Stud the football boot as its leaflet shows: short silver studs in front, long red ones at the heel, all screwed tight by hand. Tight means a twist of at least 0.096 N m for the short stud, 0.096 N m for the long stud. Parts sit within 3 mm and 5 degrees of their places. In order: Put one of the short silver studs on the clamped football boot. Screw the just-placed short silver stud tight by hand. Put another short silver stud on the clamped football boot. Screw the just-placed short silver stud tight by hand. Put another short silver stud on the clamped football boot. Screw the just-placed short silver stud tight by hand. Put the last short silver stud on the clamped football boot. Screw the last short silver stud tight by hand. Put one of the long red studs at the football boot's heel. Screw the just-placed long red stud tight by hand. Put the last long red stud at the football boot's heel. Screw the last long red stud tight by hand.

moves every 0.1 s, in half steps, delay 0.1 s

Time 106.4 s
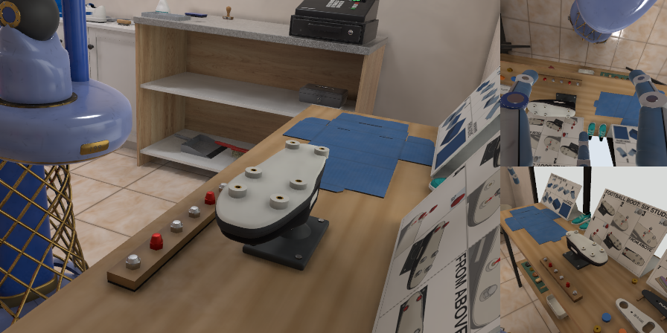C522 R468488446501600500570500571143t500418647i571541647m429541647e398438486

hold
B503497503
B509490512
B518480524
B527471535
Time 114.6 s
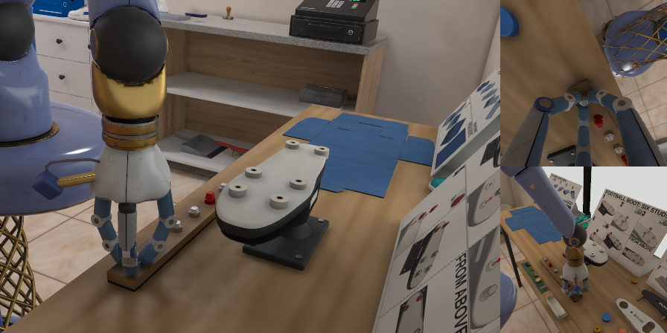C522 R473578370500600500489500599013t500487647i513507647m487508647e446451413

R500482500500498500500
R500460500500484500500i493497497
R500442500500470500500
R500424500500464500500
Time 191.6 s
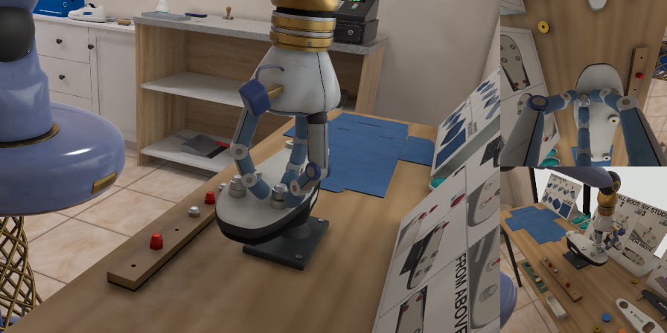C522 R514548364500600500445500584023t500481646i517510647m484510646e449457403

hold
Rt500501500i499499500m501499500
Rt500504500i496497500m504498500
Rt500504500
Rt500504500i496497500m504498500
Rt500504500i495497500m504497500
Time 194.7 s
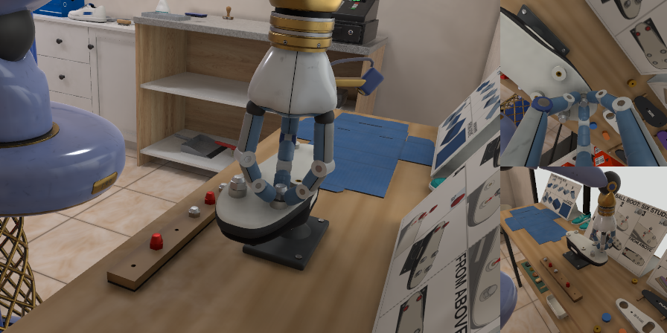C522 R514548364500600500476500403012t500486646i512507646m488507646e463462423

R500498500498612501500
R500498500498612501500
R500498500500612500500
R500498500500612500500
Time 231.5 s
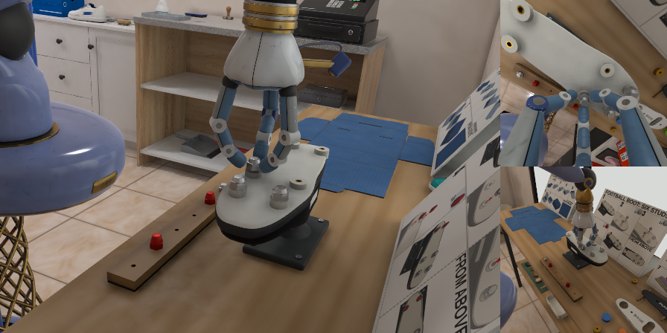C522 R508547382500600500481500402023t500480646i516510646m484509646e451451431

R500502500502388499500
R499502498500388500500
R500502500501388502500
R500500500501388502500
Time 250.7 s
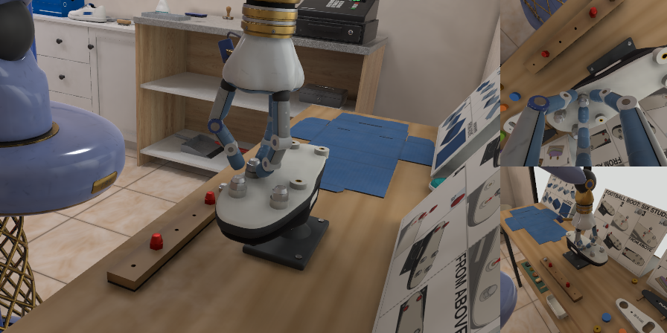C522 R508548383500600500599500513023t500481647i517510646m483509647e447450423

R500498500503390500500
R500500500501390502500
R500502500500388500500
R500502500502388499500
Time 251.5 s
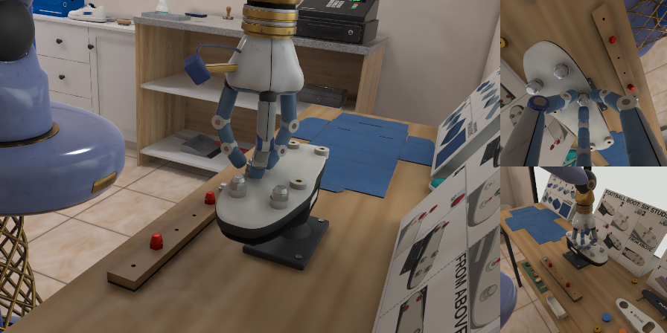C522 R508548382500600500477500597023t500481647i517510646m483509647e443449415

R500500500500448500500e499500498
hold
hold
Rt500503499i499499500m502499500
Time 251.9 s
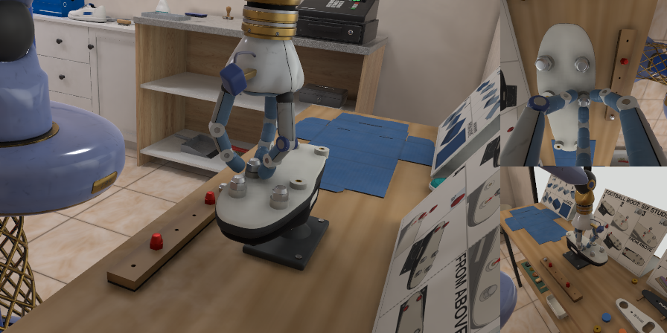C522 R508548382500600500438500578023t500481647i517510646m483509647e442449414

Rt500506499i496498500m504498500
Rm504498500
Rt500504500i496498500m505497500
Rt500499500i496498500m505497500
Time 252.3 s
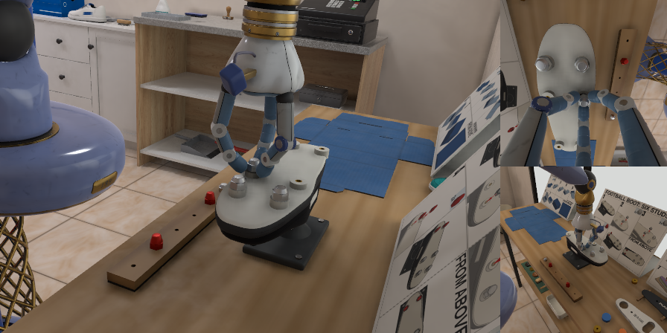C522 R508548382500600500438500579016t500485647i514508647m487508647e442449414

R498500501t500501499i498499499m502499499
Rt500508497i491495495m508495495
Rt500514493i485491490m515492490
R500500500500502500500t500516492i482490488m518490488
R500498500500536500500
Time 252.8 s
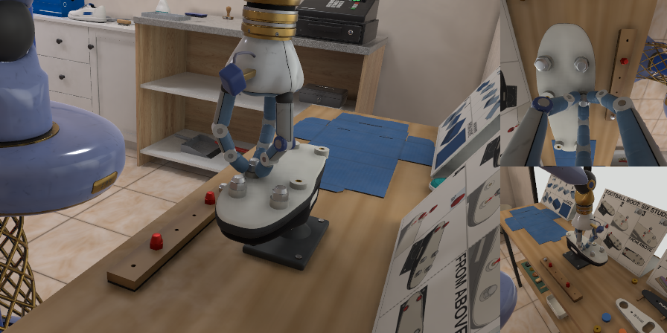C522 R508549382500600500438500579012t500486646i512507646m489506646e442449414

R500498500500582500500m516491490
R500498500500606500500m515490490
R498498501498612501500i482490489
R498498501498612501500
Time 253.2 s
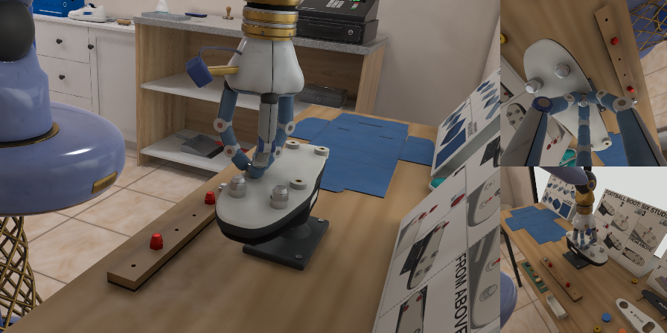C522 R508549382500600500494500600011t500486646i512506646m490506645e443449416

R498498501498612501500
R498498501500612500500
R498498501500612500500
R498498501498612501500e512502524
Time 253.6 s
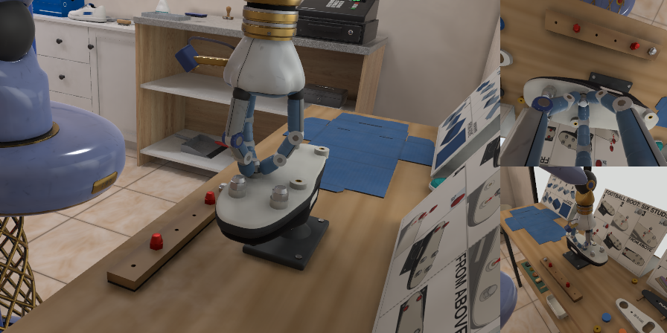C522 R508548382500600500570500571011t500486646i512506646m489506646e445449419

R498498501498612501500
R498498504500612500500m515489490
R498498504500612500500
R500498503498612501500
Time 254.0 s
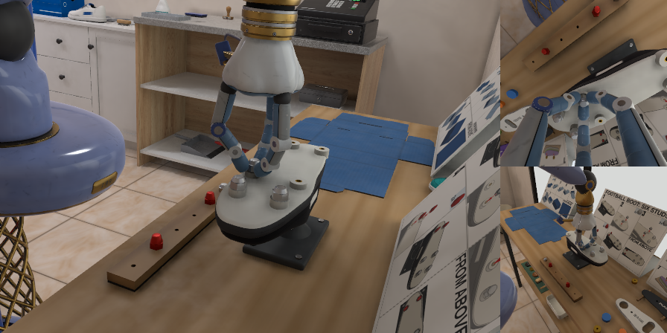C522 R508549382500600500600500496011t500486646i512507646m489506646e447450423

R500498503498614501500
R500498503500614500500
R500498503500612500500
R500500503500612500500e516508526
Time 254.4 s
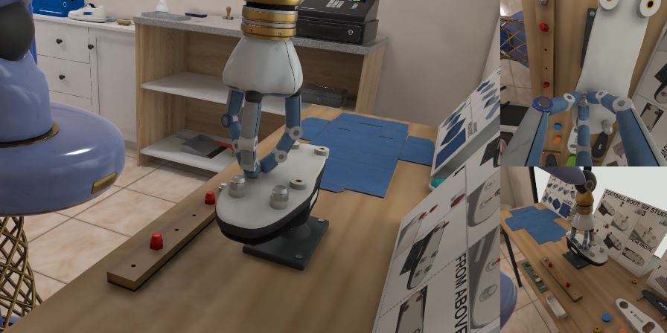C522 R507549382500600500563500423011t500486646i512507646m489507646e449451427

R500500503500612500500
R500498503498612501500
R501500502498612501500i485491490m516487489
R501500502500612500500
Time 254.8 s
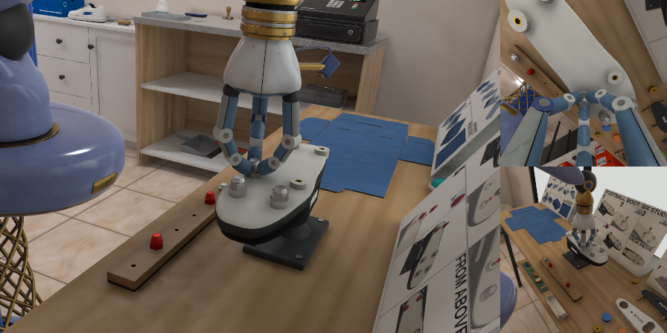C522 R507548382500600500485500401011t500487646i512505645m489507646e453452432

R501500502500612500500
R501500502498612501500
R501500502498612501500t500515492i483492490m515487489e522518534
R501500502498600501500
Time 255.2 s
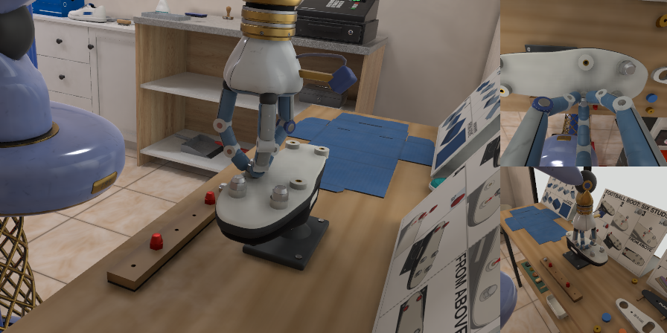C522 R507549382500600500417500444011t500487646i512506645m489507646e456455437

R501500502500584500500
R500498500500570500500
R501498502500558500500
R501500502498548501500
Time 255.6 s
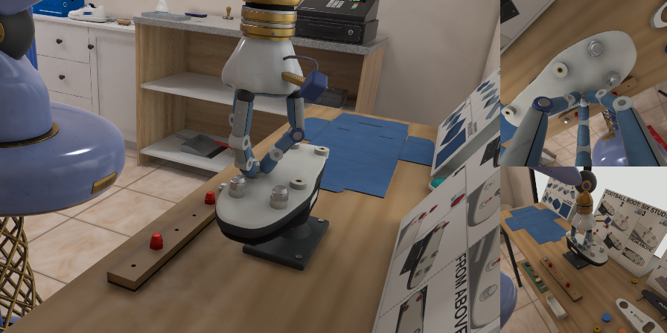C522 R507549382500600500400500501011t500487646i512506645m489506646e460458442

R501500502498544501500
R500498500500538500500
R500498500500534500500
R500498500500532500500
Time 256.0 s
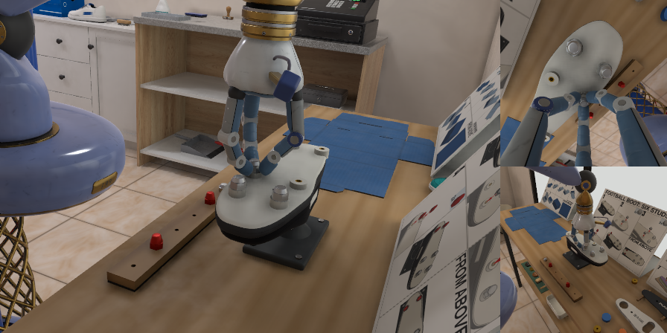C522 R507549382500600500405500532011t500487646i512506646m489506646e462460444

R501498502500528500500i482493491m515487490
R500498500500528500500
R500498500500528500500
R500500503500526500500
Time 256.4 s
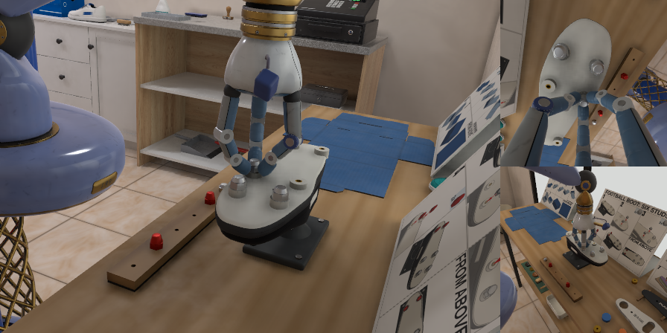C522 R507549382500600500415500553011t500487646i512507646m488506646e463462446

R500500503500524500500
R501500502500522500500
R501500502500518500500
R501500502500512500500
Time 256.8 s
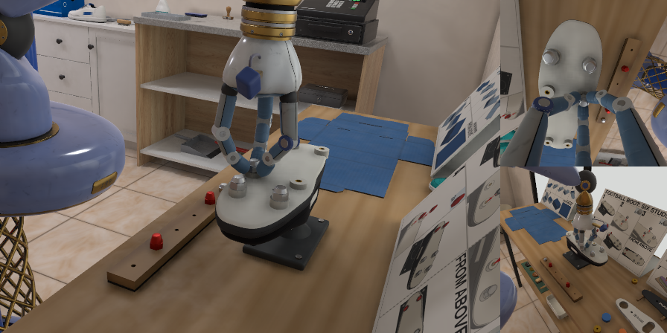C522 R507549382500600500426500567011t500486646i512506646m488506646e464463447

hold
hold
R501500502500506500500
R501500502500514500500
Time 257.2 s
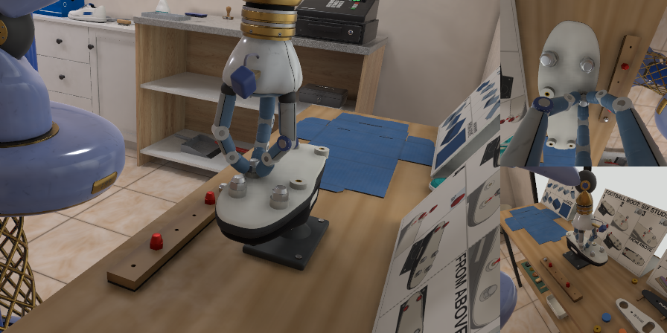C522 R507549382500600500429500570011t500486646i512506646m488506646e464463447

R501500502500520500500
R500500500500522500500e509510511
R500500500500520500500
R501500502500518500500e511516514
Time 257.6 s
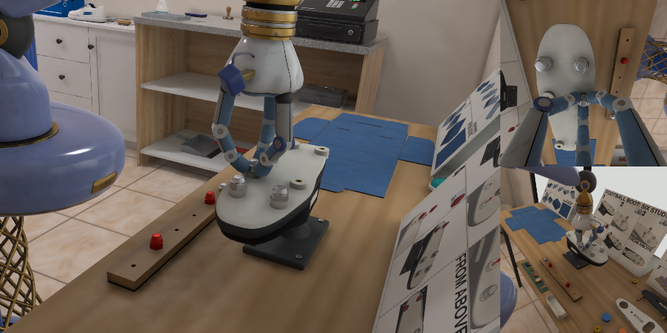C522 R507549382500600500440500580011t500486646i512507646m488505646e466465449

Rt500516491i483492490m515489490
hold
R500500500500500500500
hold
Rt500512494i487493493m512491493
Rt500504498i495498498m504497498
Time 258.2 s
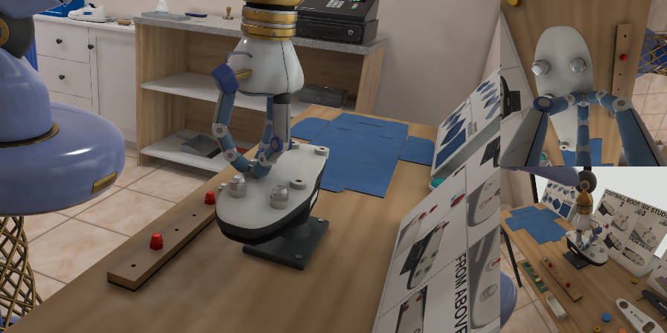C522 R507549382500600500445500583013t500485647i513507646m488506646e467467450

Rt500499500i501500500m499500500
Rt500499500i501501500m499501500
Rt500499500i501501500m499501500
Rt500498500i501501500m498501500
Rt500497500i502502500m497501500
hold
Rm498501500
Rm499502500
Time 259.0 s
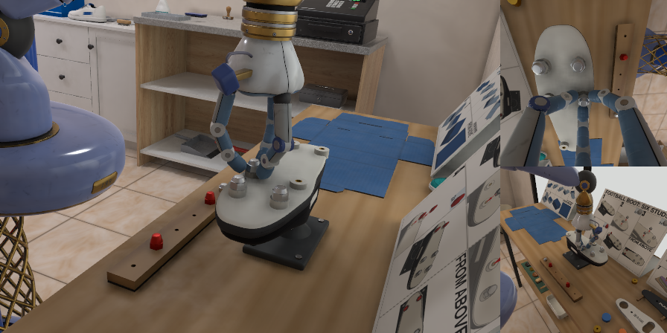C522 R508549382500600500445500583021t500481647i516509647m484508646e467467450

R500498500500494500500i501500500
R500498500500456500500
R500498500500416500500
R498498501500398500500
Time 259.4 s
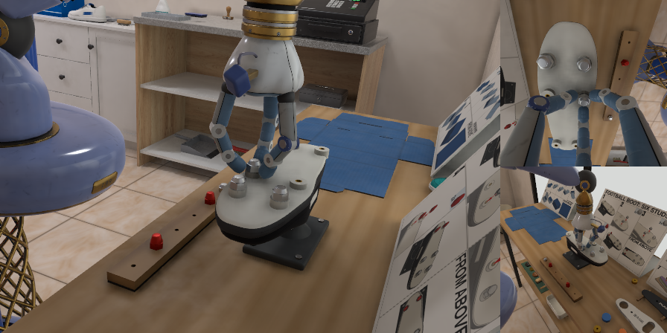C522 R508549382500600500428500569022t500481647i517509647m484509646e466465449

R498496501502394499500
R500496500502392499500e478476476
R499498498502394499500
R500500500500394500500
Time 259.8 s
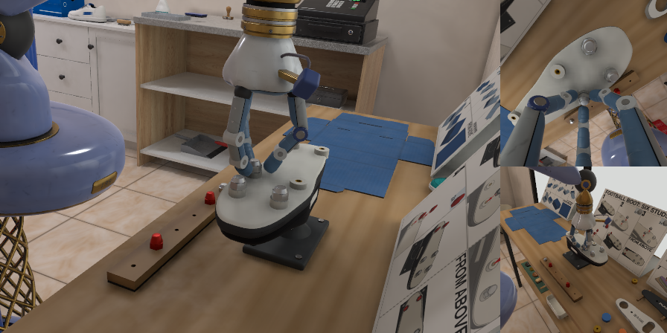C522 R508548382500600500400500497022t500481647i517509647m484509646e461460444

R500498500500394500500
R500498500502394499500
R500500500502392499500
R499502498502394499500
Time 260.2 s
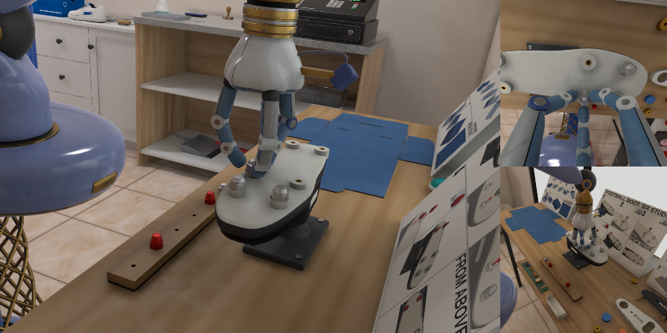C522 R508548382500600500432500426022t500481647i517509647m484509646e457455438

R500502500502394499500
R500502500502394499500
R500500500500400500500e490494485
R500500500500438500500
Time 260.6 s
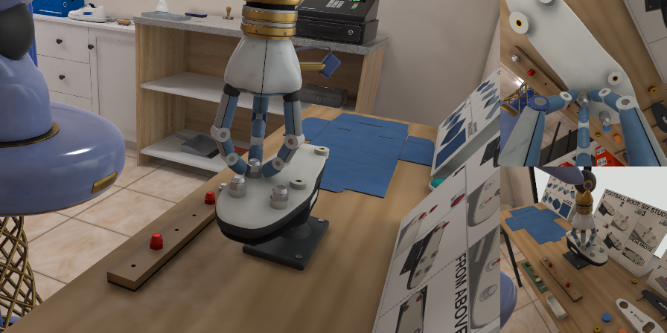C522 R507548382500600500505500400022t500481647i517509647m484509646e453452433

R500500500500478500500
hold
hold
Rt500503500i497499500m502499500
Rt500505500i495498500m504498500
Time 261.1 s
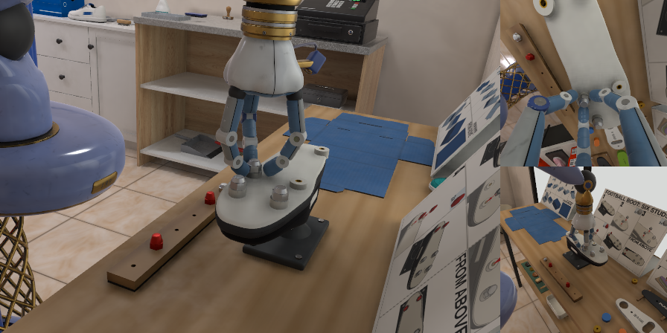C522 R507549382500600500524500403022t500481647i517509647m484509646e452452432

Rt500505500m504498500
Rt500506500i495497500m504498500
Rt500504498i495497497m505497497
Rt500510494i487493492m513492492
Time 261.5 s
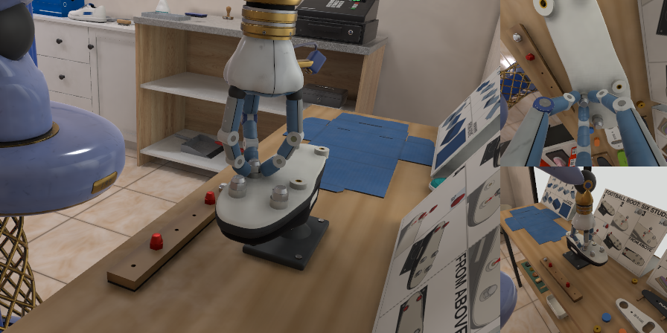C522 R507548382500600500523500403015t500486648i513508648m486508647e452452432

Rt500515491i480489486m520488487
Rt500517490i479488485m521488486
Rt500516491i480488487
hold
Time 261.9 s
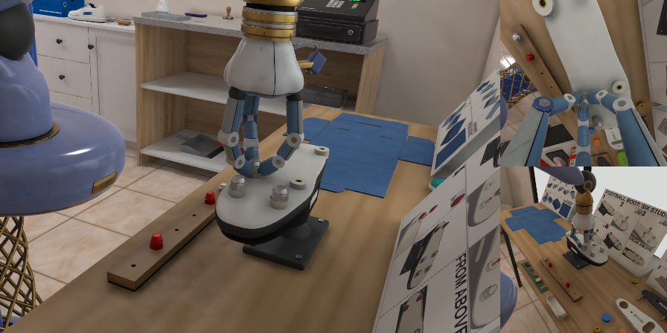C522 R508549382500600500523500403012t500487646i511507646m487507646e452452432

R500498500500502500500
R500498500500508500500
R500498500500516500500
R500498500500522500500i482489488
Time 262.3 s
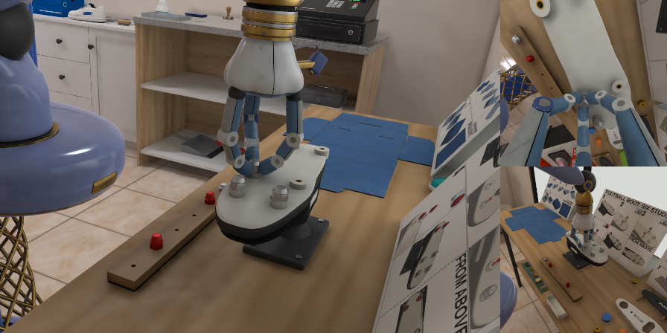C522 R508549382500600500519500402011t500487646i511506645m487507646e452452432

R500498500500526500500
R500498500500528500500
R500498500500528500500
R500498500501526502500i481492488
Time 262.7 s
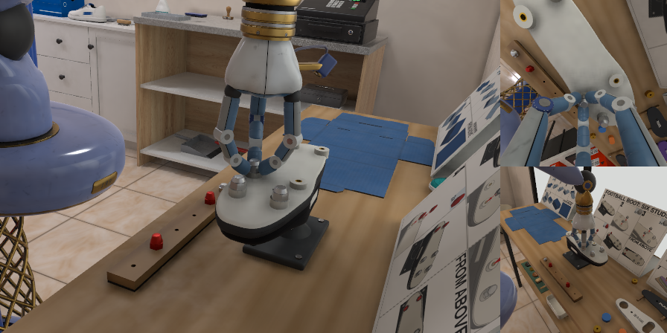C522 R508549382500600500500500400011t500487646i511505645m487507646e453453433

R500498500501524502500
R500498500500522500500
R500498500500518500500
R500498500500516500500i479495489
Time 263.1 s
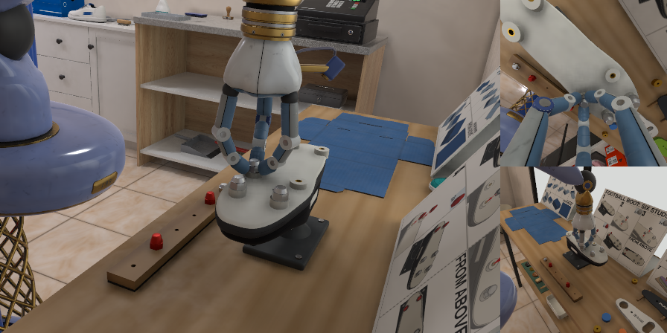C522 R508549382500600500483500401011t500488646i512504645m487508646e454453434

R500498500500514500500
Rt500509495i485500493m514491491
R499498498501504502500
Rm515490491
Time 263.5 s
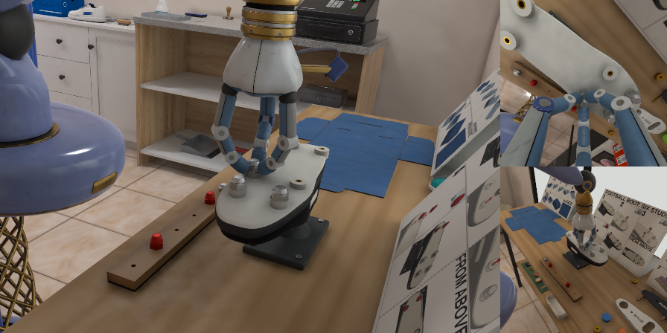C522 R508549382501600500475500403011t500488646i511504645m487508646e454453434

Rt500511494i484497492m517490490
Rt500512494i483496491m519491489
R497498500500508500500t500513493i481495490m521490487
R497498500500518500500t500515492i479494488m523489486
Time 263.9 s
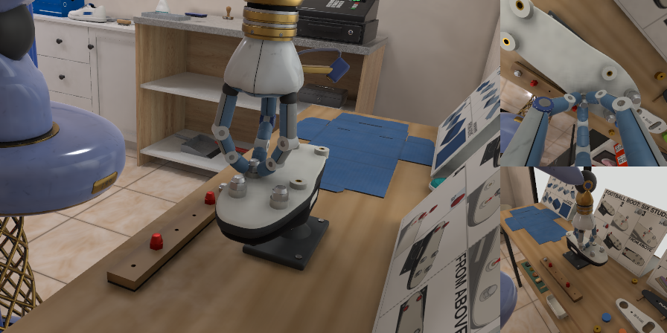C522 R508549382500600500474500403011t500488646i511506645m486507646e454453434

R497498500500526500500
R498498501500528500500
R498498501498526501500
R497498500498524501500
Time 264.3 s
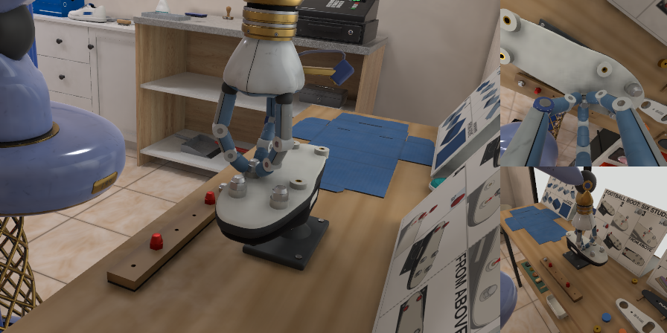C522 R508549382500600500457500410011t500488646i511506646m486507646e455454435

R497498500500522500500
R497498500500518500500
R497498500500512500500
hold
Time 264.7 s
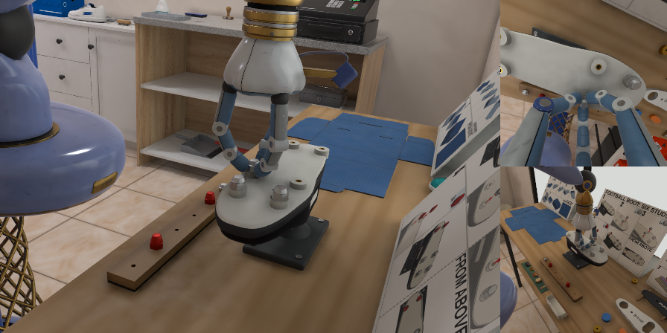C522 R508549382500600500444500417011t500488646i511506645m486507646e456454436

hold
R497498500500510500500t499514492i479495488m523489485
R497498500500520500500
R496498501500524500500
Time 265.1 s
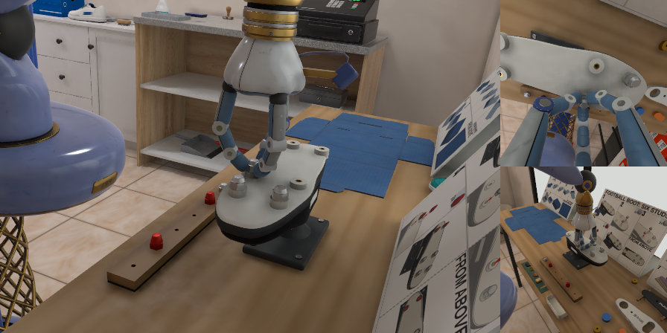C522 R508549382500600500439500421011t500488646i511506645m486507646e456455437

R496498501500526500500
R497498503501526502500
R498498501501524502500
R496498501500522500500
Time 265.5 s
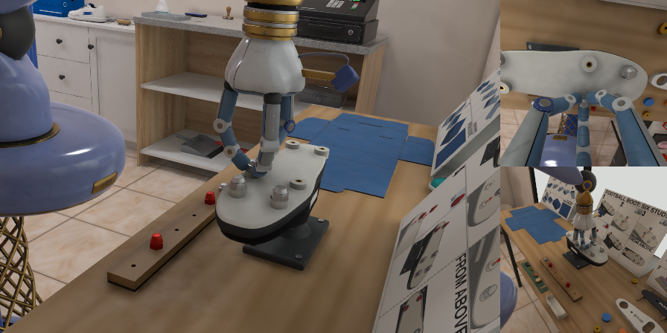C522 R508549382500600500426500433011t500488646i511506645m487507646e457455438

R496498501500520500500e506504511
Rt499513492m524489484
hold
R497498503500502500500
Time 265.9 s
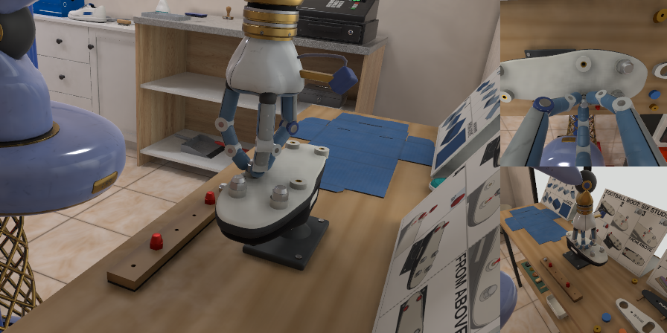C522 R508549382500600500419500442011t500488646i511506645m487507646e458456439

hold
hold
R497498503501510502500
R497498503501520502500
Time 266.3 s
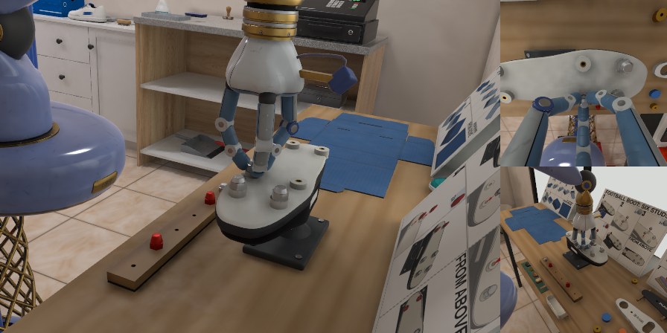C522 R508549382500600499418500443011t500488645i512506645m487507646e458456440

R497498503500524500500
R497498503500526500500t499513493i478496488
R497498503500526500500
R497498503500524500500
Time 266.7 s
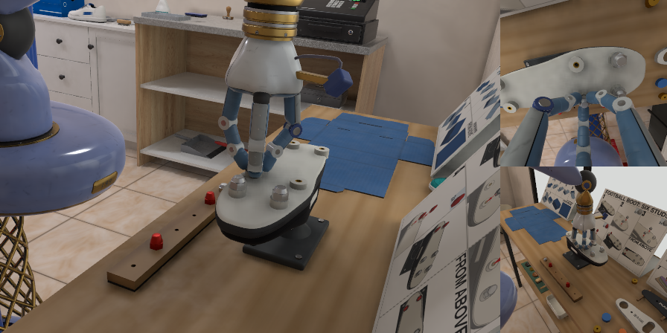C522 R508549382500600500409500459011t500488645i512506646m487507646e459457441

R497498503500522500500
R497498503500520500500
hold
hold
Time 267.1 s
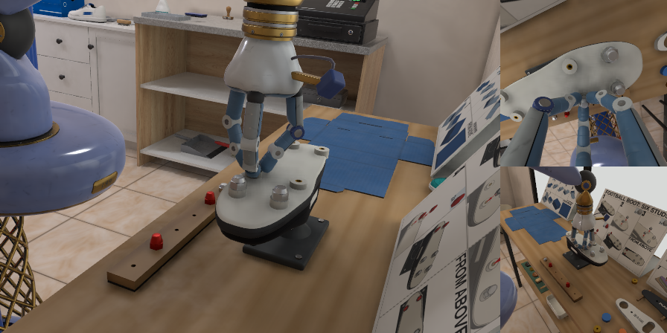C522 R508549382500600499404500473011t500488645i512507646m487507646e459458442

hold
R497498503503510500500t499512494
R497498503503520500500
R497498503500526500500t499512493m524488483
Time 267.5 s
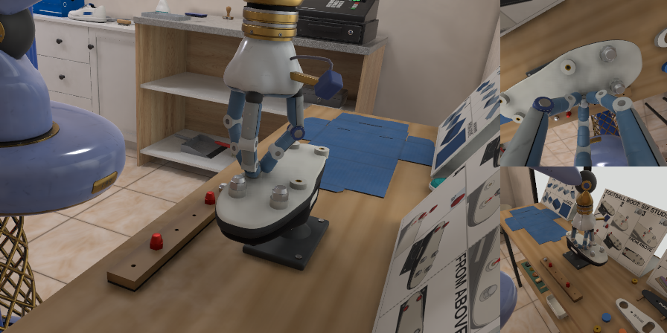C522 R508549382500600500402500478011t500488646i512506646m487507646e460458442

R497498503500528500500
R498498504500526500500
R498498504500524500500t499512493m524489484
R498498504500522500500
